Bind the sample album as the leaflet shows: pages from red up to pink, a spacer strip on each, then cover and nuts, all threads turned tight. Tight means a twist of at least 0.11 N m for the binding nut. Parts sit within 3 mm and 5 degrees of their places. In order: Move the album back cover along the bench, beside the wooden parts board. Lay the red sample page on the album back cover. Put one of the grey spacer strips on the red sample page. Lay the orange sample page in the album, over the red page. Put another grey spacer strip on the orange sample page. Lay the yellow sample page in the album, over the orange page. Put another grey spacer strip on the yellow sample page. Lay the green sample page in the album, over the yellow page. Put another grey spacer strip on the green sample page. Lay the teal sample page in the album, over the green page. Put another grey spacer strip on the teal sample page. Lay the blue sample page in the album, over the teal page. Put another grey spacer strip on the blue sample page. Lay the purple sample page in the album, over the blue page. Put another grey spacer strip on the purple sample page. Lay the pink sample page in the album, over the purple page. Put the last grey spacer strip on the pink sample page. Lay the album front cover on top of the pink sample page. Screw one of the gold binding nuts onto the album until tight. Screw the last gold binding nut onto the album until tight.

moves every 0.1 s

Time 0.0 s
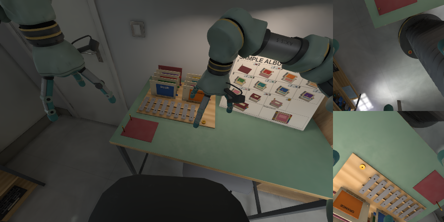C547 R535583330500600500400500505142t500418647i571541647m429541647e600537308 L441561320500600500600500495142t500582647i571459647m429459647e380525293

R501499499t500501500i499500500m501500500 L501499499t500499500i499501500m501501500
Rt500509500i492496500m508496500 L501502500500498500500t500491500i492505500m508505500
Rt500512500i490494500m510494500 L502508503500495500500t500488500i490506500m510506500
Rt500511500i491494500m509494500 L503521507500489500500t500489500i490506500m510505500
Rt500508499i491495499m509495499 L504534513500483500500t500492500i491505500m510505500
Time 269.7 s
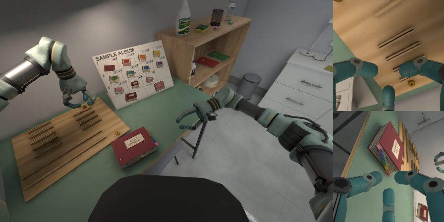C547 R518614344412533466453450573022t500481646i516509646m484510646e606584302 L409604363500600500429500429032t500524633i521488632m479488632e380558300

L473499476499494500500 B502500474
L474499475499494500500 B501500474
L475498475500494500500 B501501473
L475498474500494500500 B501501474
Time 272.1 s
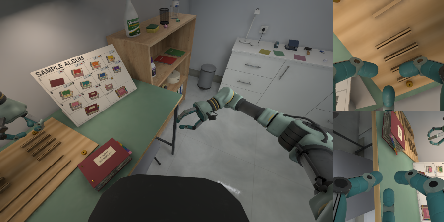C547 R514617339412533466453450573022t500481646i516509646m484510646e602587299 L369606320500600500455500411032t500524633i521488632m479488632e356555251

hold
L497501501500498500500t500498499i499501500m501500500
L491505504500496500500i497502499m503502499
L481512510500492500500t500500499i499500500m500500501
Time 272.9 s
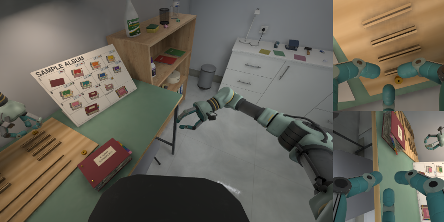C547 R514617339412534466453450573022t500481646i516509646m484510646e602587299 L354617329501600499472500404028t500522633i519489633m481489632e357558257

L455533525501486501500
L459531523501486501500i501499500
L465528520500487501500
L474521515500489501500
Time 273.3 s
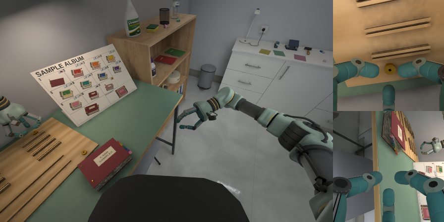C547 R515617339412534466453450573022t500481646i516509646m484510646e602587298 L341627336501600500487500401029t500523633i520489633m480489633e362565269

L483515509501492501500
hold
L498502500501498501500
hold
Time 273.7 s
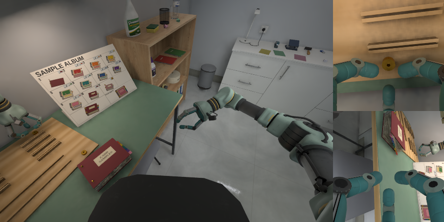C547 R515617339412533466453450573022t500481646i516509646m484510646e602587298 L336632339501600500494500400030t500523633i520488633m480489633e365567274

L501498499
hold
Rt500503500i498499500m502498500
Rt500502500i497498499m503498499 L501500499
Ri498499500m502499500 L502504499
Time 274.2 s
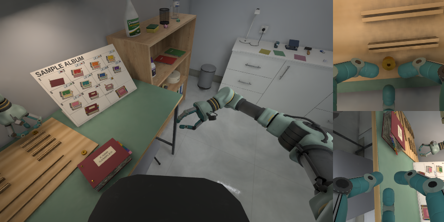C547 R515617339412533466453450573019t500483646i515509646m485509646e602587298 L336632339500600500494500400030t500523633i520488633m480489633e365567274

Rt500501499i497498499m502499499 L502509498
Rt500505498i494496497m506497497 L503512498
Rt500501500i499499500m500499500 L502512498
Rt500502499i497498498m503498498 L502511499
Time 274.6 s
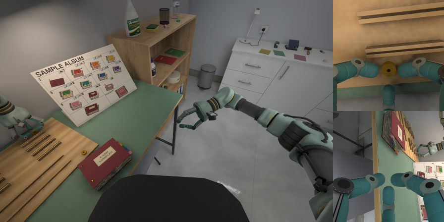C547 R514617339412533466453450573011t500486645i511506645m489507644e602587298 L336635339500600500494500400030t500523633i520488633m480489633e365569274

Rt500504498i494497497m506497497 L502507499
Rt500498502i503502502m498502502 L502505499
Rt500497502
hold
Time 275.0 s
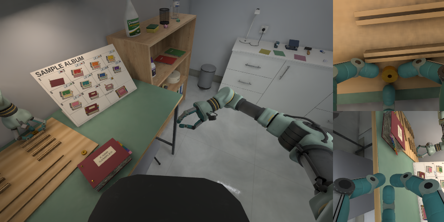C547 R515617339412533466453450573008t500486645i510505644m490506644e602587298 L336639339500600500494500400030t500523633i520488633m480489633e366570275

L501498498
Lt500496500i496503500m504502500
Rm499500500 Lt500495500i495503500m505502500
Lt500497499i497502498m504502498
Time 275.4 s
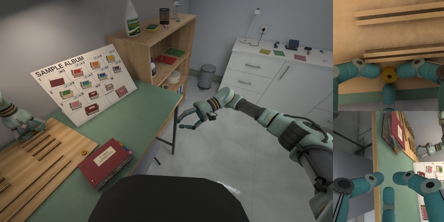C547 R515617339412533466453450573016t500484646i514508647m486508646e602587298 L336639339500600500494500400024t500520633i517490633m482490633e366570275

Lt500496497i494504496m506503496
Lt500497498i496503497m504502497
Lt500499500i499501500m501501500
L501497499t500499500
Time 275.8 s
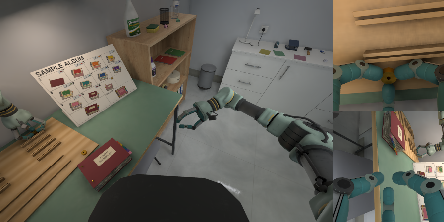C547 R515617339412533466453450573016t500484646i514508647m486508646e602587298 L336639339500600500494500400018t500518632i515491631m486492631e366570275

L501493499i499501500m501501500
L501488498t500498499i498502499m502501499
L502480498
L502475498t500497499i496502498m503502499
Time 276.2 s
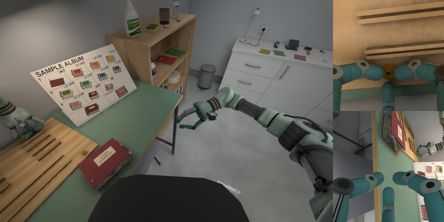C547 R515617339412533466453450573016t500484646i514508647m486508646e602587298 L336636339500600500494500400016t500517631i514492631m487493631e365569274

L502476499t500497499i496502498m503502499
L501482499t500497502i498501502m502501503
L501490499t500501502i502499502m498499502
Lt500499500i499501500m501501500
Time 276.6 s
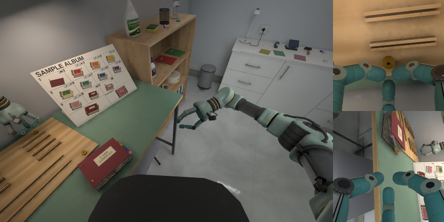C547 R515617339412533466453450573016t500484646i514508647m486508646e602587298 L336629339500600500494500400011t500514632i511493632m489494632e365566274

Lt500501500i500500501m501500500
Lt500498499i498501499m503501499
L501500498t500499500i499500500m501500500
L501502499t500504500i504498500m496497500
L501505499t500509501i508495501m491495501
